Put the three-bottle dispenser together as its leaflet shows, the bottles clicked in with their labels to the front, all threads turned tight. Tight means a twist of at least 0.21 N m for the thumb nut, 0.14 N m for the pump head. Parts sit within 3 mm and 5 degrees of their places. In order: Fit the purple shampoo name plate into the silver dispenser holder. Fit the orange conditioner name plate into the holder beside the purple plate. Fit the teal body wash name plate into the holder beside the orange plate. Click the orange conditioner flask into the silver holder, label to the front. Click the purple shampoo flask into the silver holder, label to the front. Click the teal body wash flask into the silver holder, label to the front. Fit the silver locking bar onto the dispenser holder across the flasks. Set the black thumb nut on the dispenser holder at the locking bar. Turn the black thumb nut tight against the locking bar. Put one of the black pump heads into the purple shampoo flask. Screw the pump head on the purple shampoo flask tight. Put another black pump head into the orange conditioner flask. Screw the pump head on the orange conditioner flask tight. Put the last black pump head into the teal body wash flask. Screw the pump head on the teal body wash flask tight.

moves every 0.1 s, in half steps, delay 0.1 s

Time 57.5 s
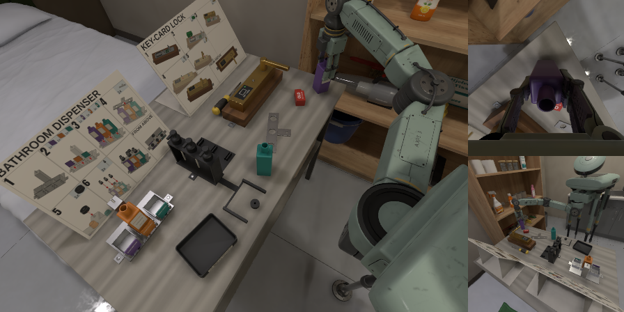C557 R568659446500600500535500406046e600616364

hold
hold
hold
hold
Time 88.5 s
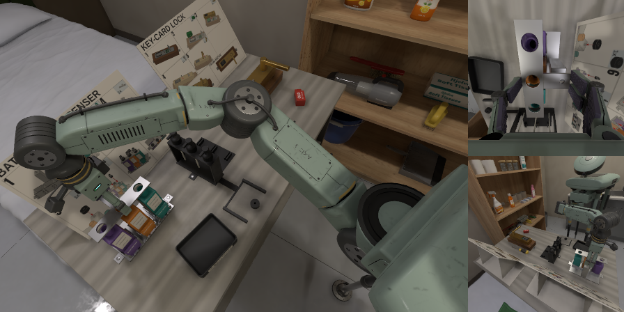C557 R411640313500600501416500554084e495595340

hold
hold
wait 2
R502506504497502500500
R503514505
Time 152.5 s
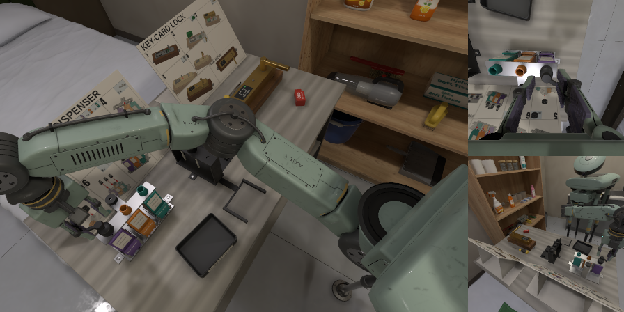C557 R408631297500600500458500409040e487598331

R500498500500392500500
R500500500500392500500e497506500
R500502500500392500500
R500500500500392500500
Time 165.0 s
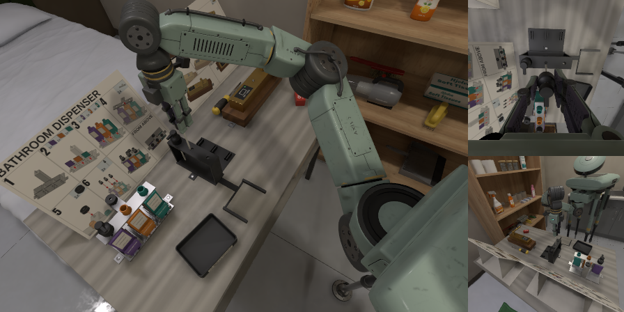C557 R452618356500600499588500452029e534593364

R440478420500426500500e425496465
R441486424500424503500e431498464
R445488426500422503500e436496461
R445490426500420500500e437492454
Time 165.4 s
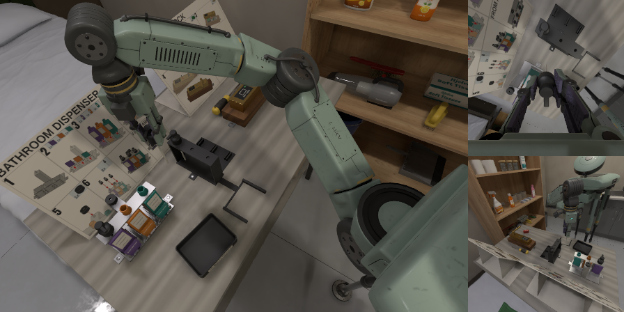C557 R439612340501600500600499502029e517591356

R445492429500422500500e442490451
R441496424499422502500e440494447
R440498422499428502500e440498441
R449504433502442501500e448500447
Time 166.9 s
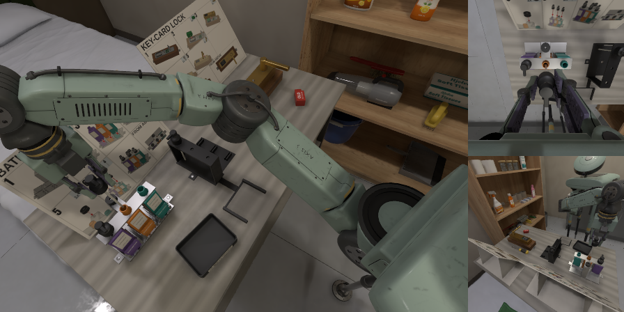C557 R416613310500600500554500584029e493591335

R501522496500510500500
R500542497
R500560500
R500576500e508534531
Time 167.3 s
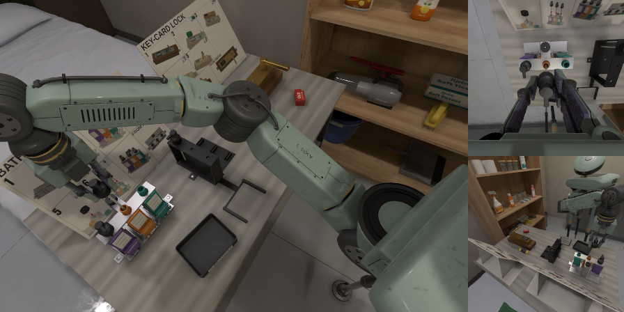C557 R416618310500600500558500582029e494594337

R499582502e507536529
R500568500e505530522
R500552500
R500538500
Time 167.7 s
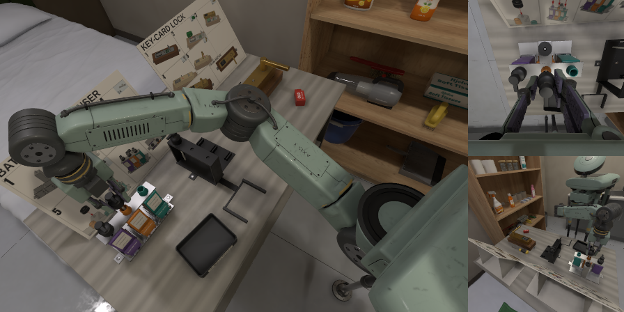C557 R416635310500600500558500582029e495601343

R500534500
R502524501
R502518501
R500508500
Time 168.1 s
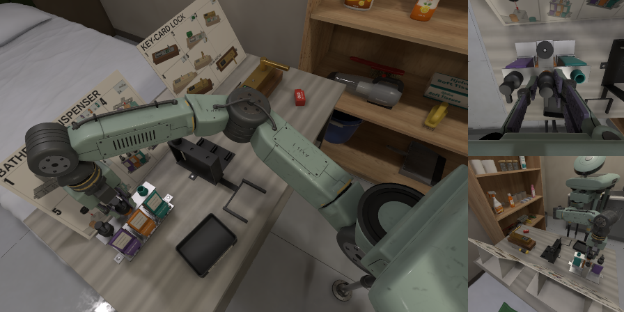C557 R416642310500600500558500582029e495605345

hold
R500504500
hold
R500504500500508500500
R500504500500546500500e503492500
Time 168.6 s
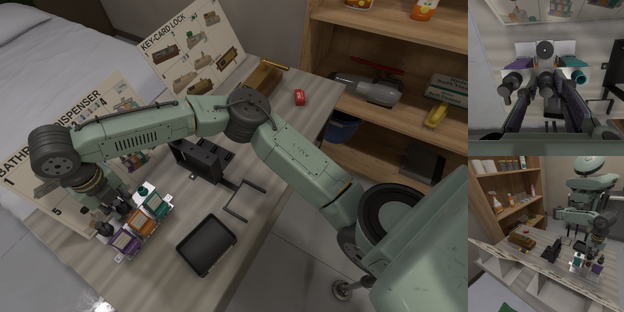C557 R416643310500600500558500581029e495606346

R500504500500588500500
R502504501500606500500e506486500
R502504501500608500500
R502504501500608500500e506484500
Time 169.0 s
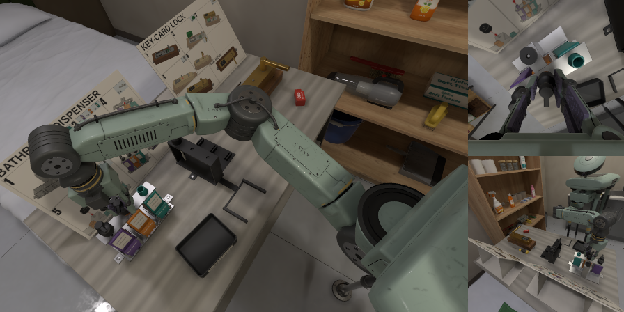C557 R416643310500600500595500531029e496604345

R502504501500610500500
R503504500500612500500e507482498
R503504500500610500500
R503504500500608500500e508478497
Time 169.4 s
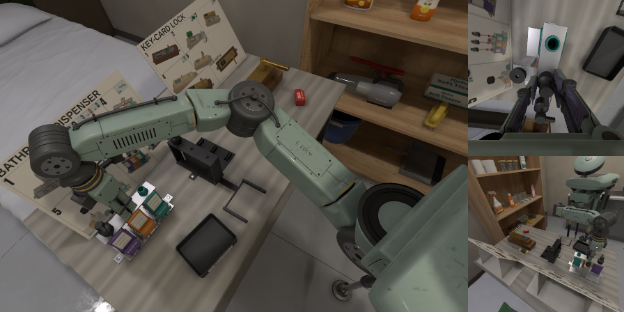C557 R416643310500600500587500451029e497600345

R503504500500608500500
R504504498500608500500e508478497
R504504498501610498500e506492500
R504504498501610498500
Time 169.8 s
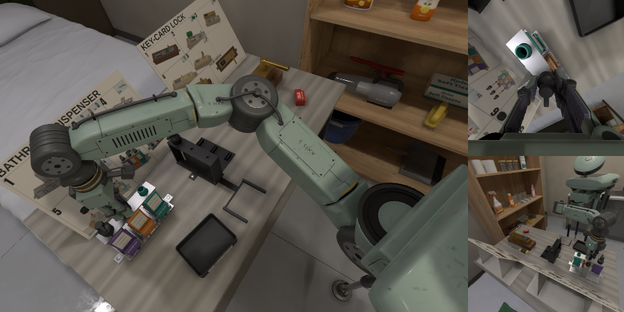C557 R416643310500600500524500403029e499596344

R504504498501610498500
R504504498500608500500e499504502
R503504497500608500500
R503504497500610497500
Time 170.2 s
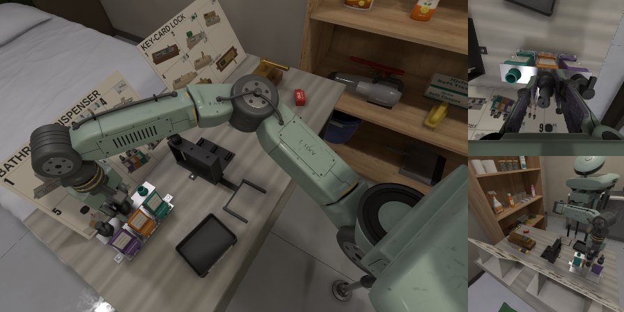C557 R416643310499600500445500417029e499596344

R503504497498608499500e497502500
R503504497500612500500
R501504496498608499500
R501504496498610499500e497504500
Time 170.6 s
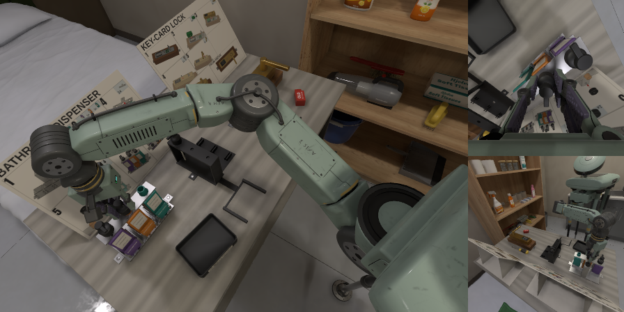C557 R416643310500600500401500484029e499595344

R501504496500608500500e496510502
R500504497500610500500
R500504497500600500500
R500504497500564500500
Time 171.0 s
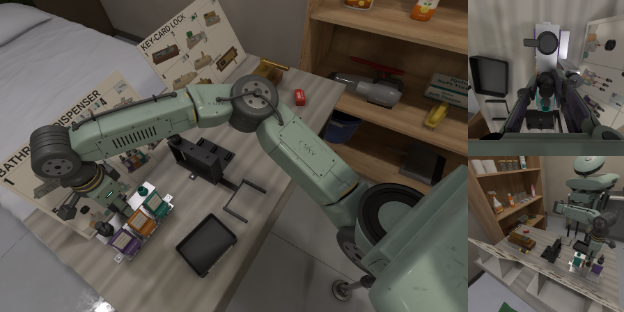C557 R416643310500600500420500560029e499595344

hold
R500504497500504500500
hold
hold
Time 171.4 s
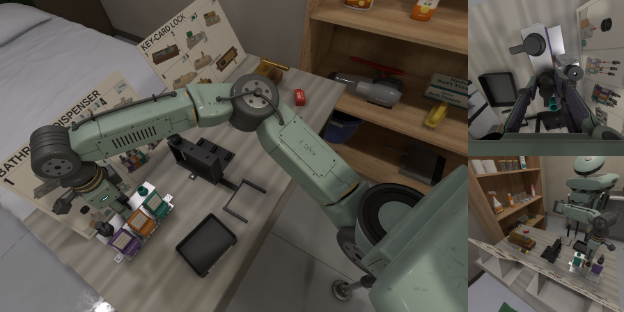C557 R416643310500600500433500574029e499595343

R500504497500500500511
hold
hold
hold
R500494500
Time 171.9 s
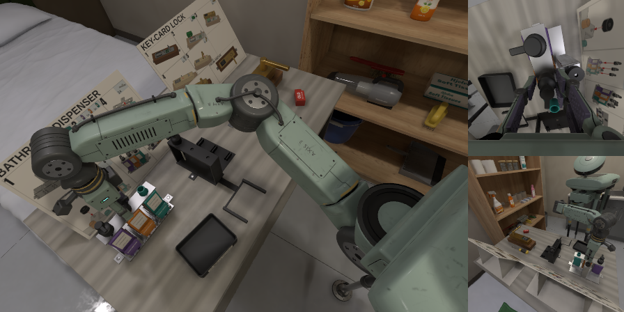C557 R416644309500600500433500574040e499595343

R500472500e502482491
R500450500500498500500e502474486
R500444500500488500500e499480486
R500454500500472500500e495488488
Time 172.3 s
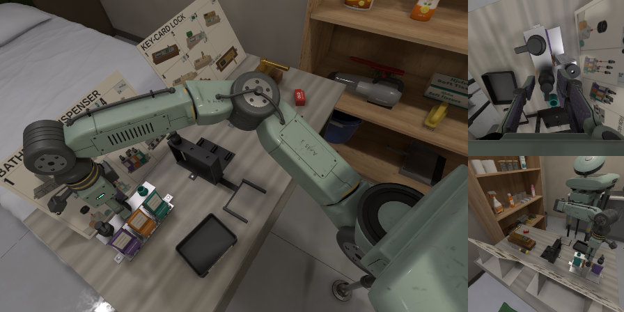C557 R416638310500600500433500574040e499592342

R500470500500440500500e497498495
R500488500500412500500e493512502
R502498501500398500500e490518505
R502502501500394500500
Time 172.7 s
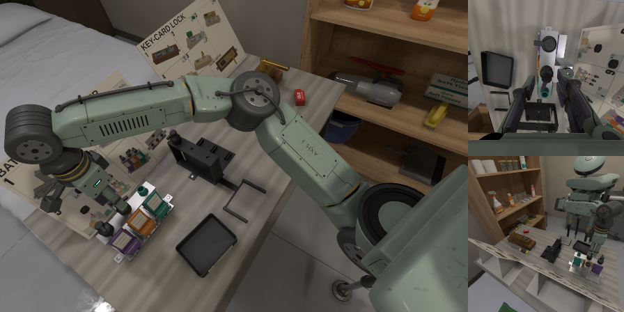C557 R416631309500600500408500539040e498591341

R502502501501394498500e492518503
R499500502501396498500
R498500499500396500500e493514502
R500502500498392499500
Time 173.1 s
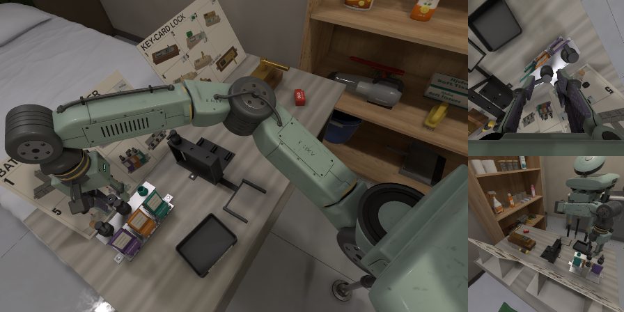C557 R416631310500600500408500462040e497596342

R500500500500394500500
R498500499500396500500e494512500
R500500500500394500500
R500500500500394500500e494510500
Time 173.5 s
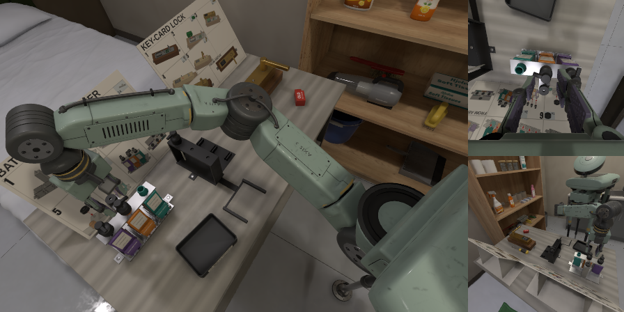C557 R416631310500600500464500407040e495599342

R499500502500394500500
R500500500500394500500e493510499
R500500500500394500500
R500504500500400500500e503492500
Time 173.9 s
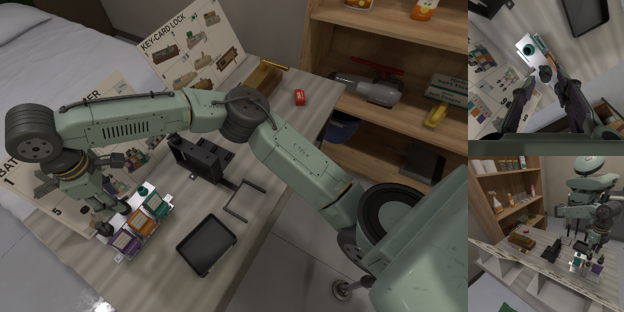C557 R416631310500600500542500409040e494602343

R500524500500428500500
R500544500500458500500e505512512
R499556502500482500500
R500550500500496500484
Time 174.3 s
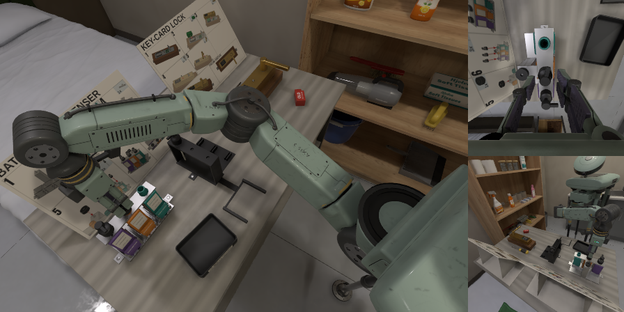C557 R416636310500600500584500445040e495603344

R500532500
R500512500
hold
hold
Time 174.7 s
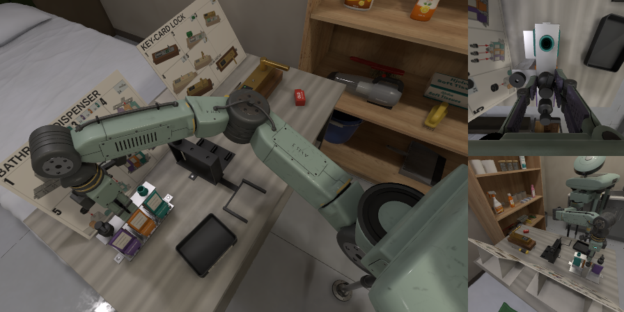C557 R416643310500600500585500447030e495607346

hold
R501500498500500500494
hold
R501500498500508500500
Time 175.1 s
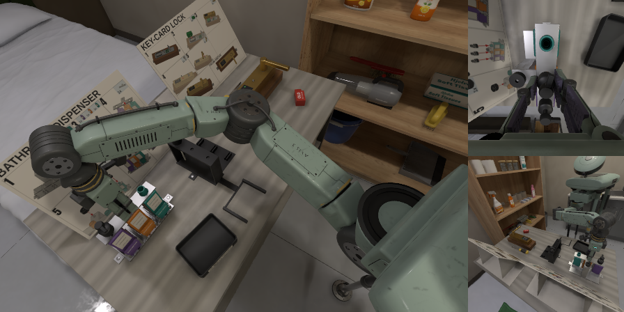C557 R416643310500600500585500447029e495607346

R500500500500548500500
R502500501500590500500e506486500
R503500500500610500500
R503500500500614500500e506484500
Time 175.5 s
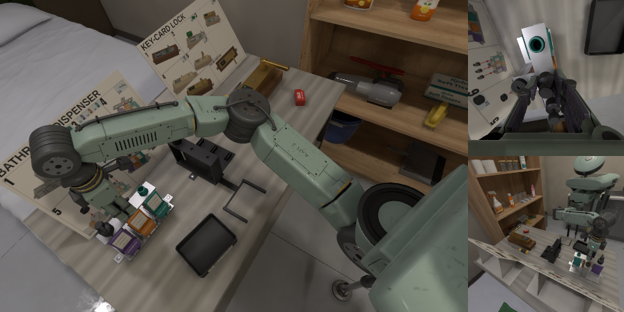C557 R416643310500600500561500421029e496605346

R503500500501612498500
R503500500501612498500e505480497
R503500500501614498500
R503500500501614498500e507480495
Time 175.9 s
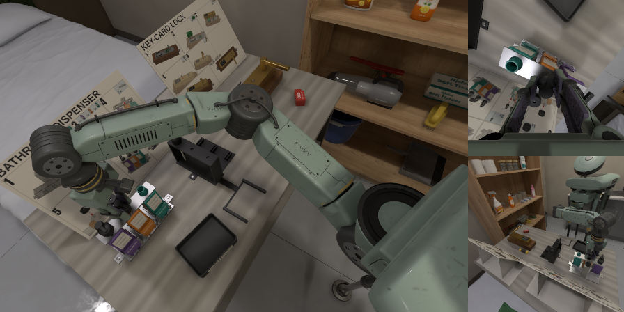C557 R416643310500600500479500402029e497602346

R503500500501614498500
R503500500501614498500e505480494
R503500500501614498500
R503500500501616498500e506476492
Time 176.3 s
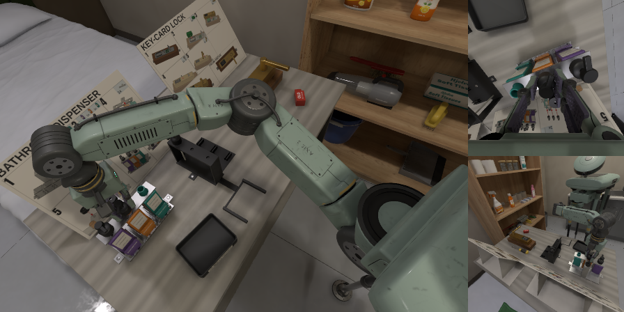C557 R416643310500600500412500452029e498598345

R501500498501612498500e498496496
R501500498501612498500
R501500498500614500500
R501500498500606500500e506478492
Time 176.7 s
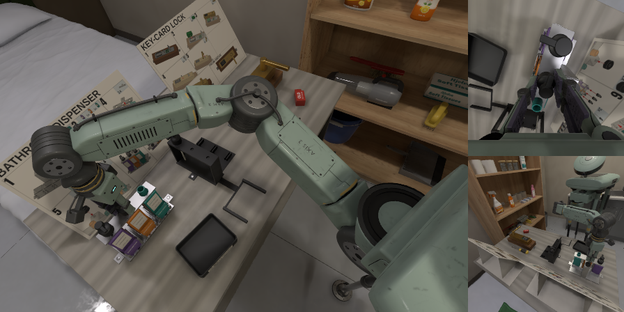C557 R416644310500600500407500536029e499596344

R501500498500566497500
hold
hold
R501500498500500500500
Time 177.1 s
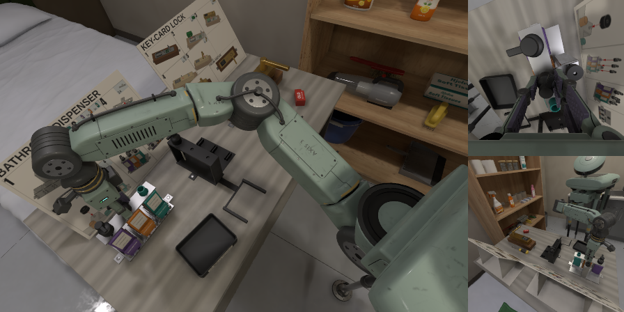C557 R416644310500600500437500577029e499593343

hold
hold
R501500498498498499511
hold
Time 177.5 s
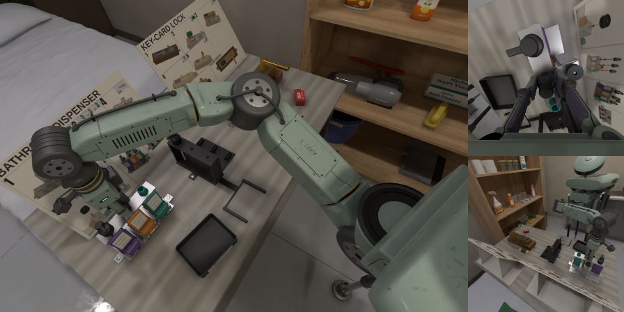C557 R416644310500600500437500578029e500593343

hold
hold
hold
hold
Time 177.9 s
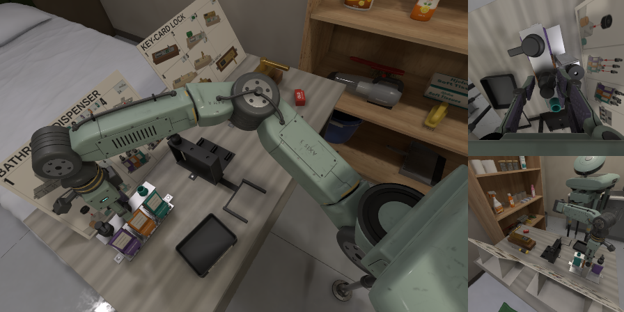C557 R416644310500600500436500577040e499594343

R500496500
R500476500
R500454500
R500446500500490500500
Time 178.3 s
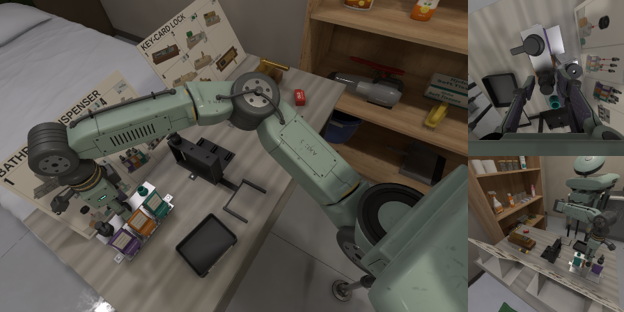C557 R416640310500600500436500577040e499593343

R501452498500472500500
R500470500500438500500e497494492
R500486500500406500500e494504498
R500498500500394500500e492516503
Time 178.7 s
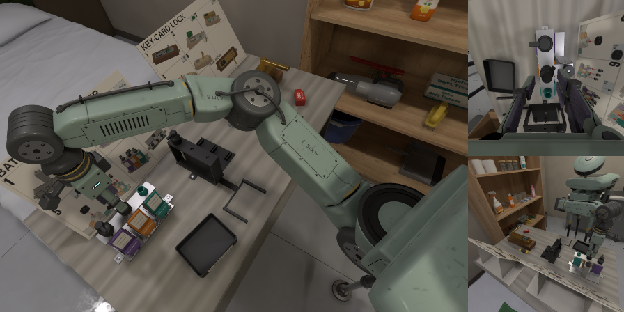C557 R416631310500600500414500551040e499590341

R499500502500392500500
R500500500500390500500
R500500500500390500500e493516505
R500502500500390500500
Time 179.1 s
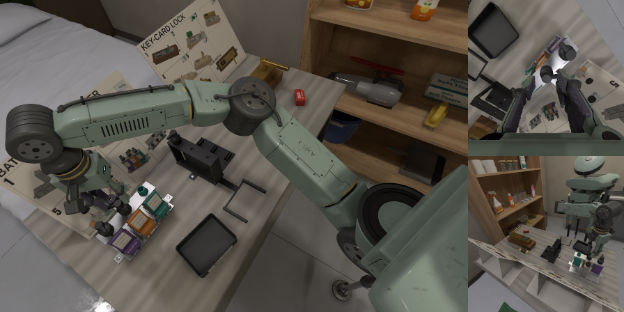C557 R416631310500600500404500472040e497595342

R500500500500392500500e493516502
R499500502500394500500
R500500500500392500500e494512500
R500500500500390500500
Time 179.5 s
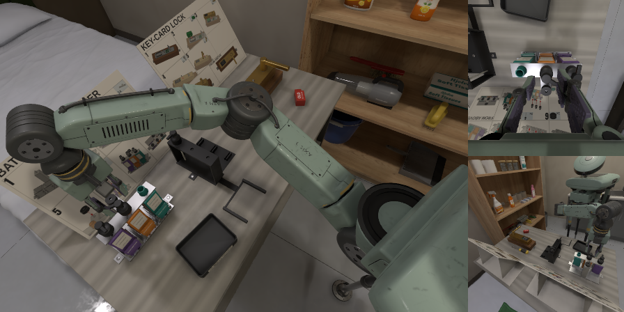C557 R416631310500600500455500411040e496598342

R500500500500390500500e494512500
R497502500500392500500
R500500500500390500500e494510500
R500500500500392500500e497504500
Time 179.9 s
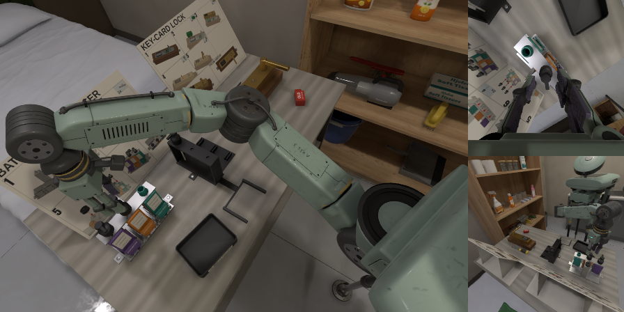C557 R416631310500600500536500407040e494601342

R500500500500392500500e506490500
R500500500500390500500
R500500500500394500500e497506500
R500502500500392500500
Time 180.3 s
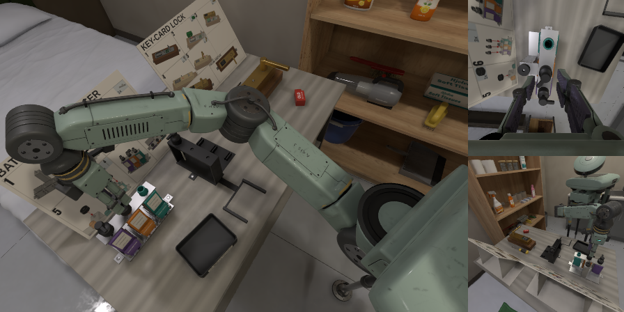C557 R416631310500600500593500463040e494601343

R500500500500390500500e503494500
R500500500500392500500e504484498
R500498500500390500500
R500500500500394500500e499508502
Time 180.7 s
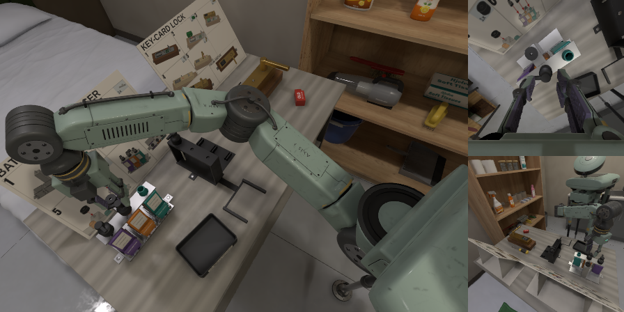C557 R416631310500600500590500545040e494601342

R500502500500394500500
R501500498500392500500e503492500
R500504497498396499500e506488500
R500522500500426500500
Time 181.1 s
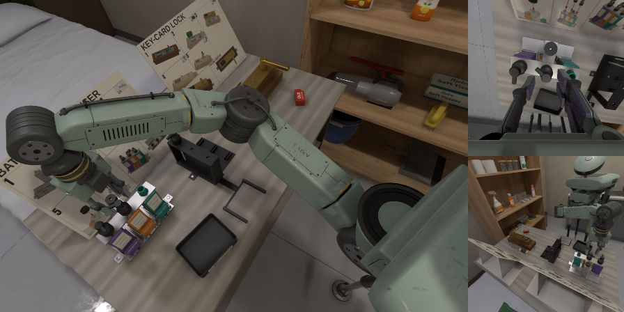C557 R416631310500600500529500596040e494602343

R500544500500458500500
R499556502500482500500
R500552500500496500484e504524514
R502532501
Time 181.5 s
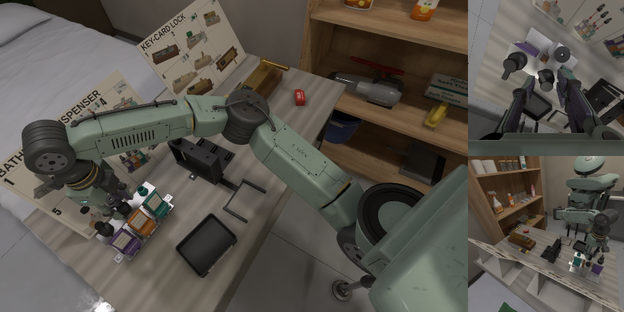C557 R416641310500600500501500600040e494606345

R500510500
R500500500
hold
hold
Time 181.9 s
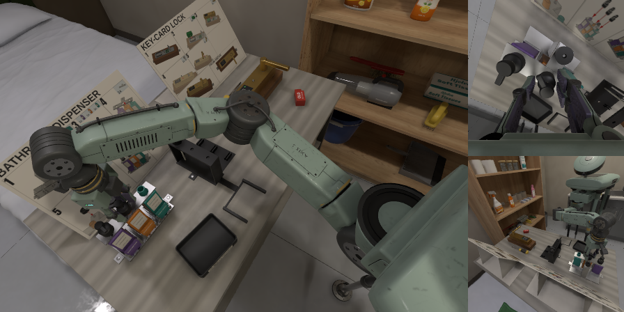C557 R416644310500600500501500600040e495607346

hold
hold
hold
hold
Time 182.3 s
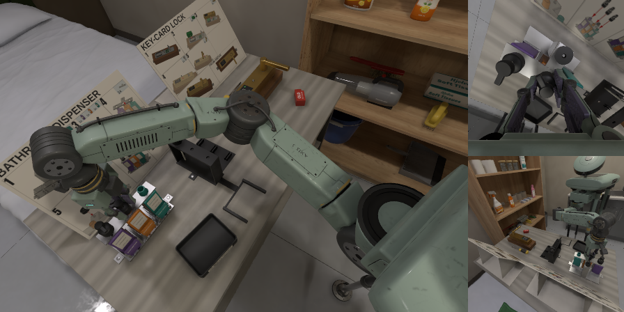C557 R416644310500600500501500600029e495608346

R500500500500508500494
R500500500500546500500
R500500500500588500500e503490500
R500500500500610500500
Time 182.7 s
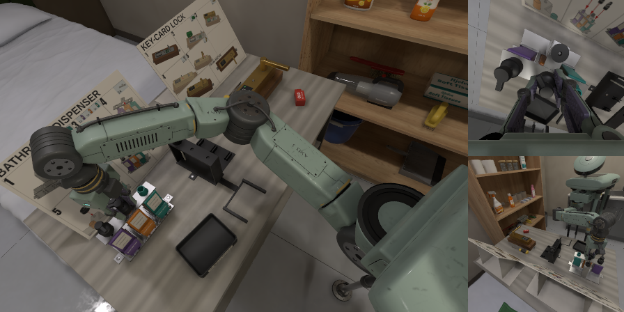C557 R416644310500600500525500597029e495608346

R500500500500612500500e504482498
R500500500500612500500
R500500500500612500500e505482497
R500500500500614500500
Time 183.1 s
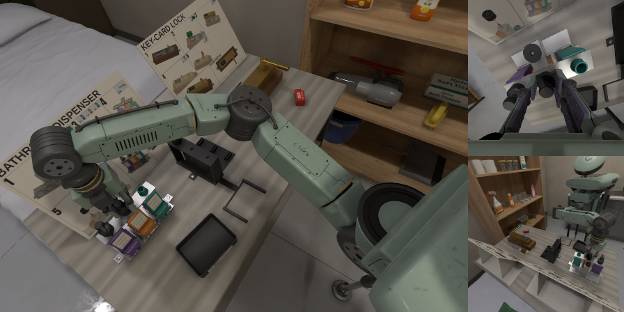C557 R416644310500600500590500545029e496604346

R500500500500610500500e505482497
R502500501500610500500
R502500501501612498500e508480497
R502500501501614498500
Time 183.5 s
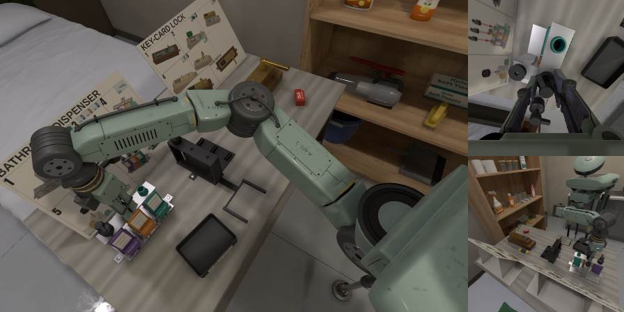C557 R416644310500600500593500463029e497601345

R502500501500614500500e507478495
R503500500501614498500
R503500500501610498500
R503500500500612500500e502500501
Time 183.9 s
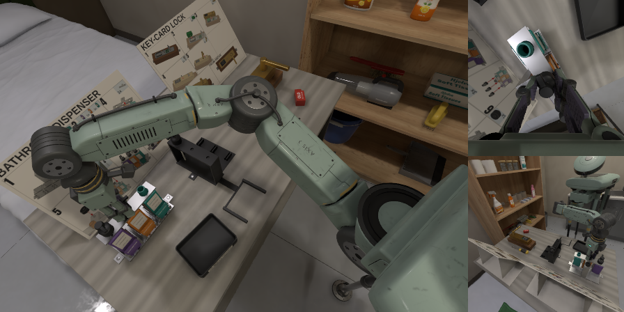C557 R416644310500600500533500406029e498596344

R503500500500614500500
R503500500501612498500e502502501
R504500498501608498500
R504500498500594500500
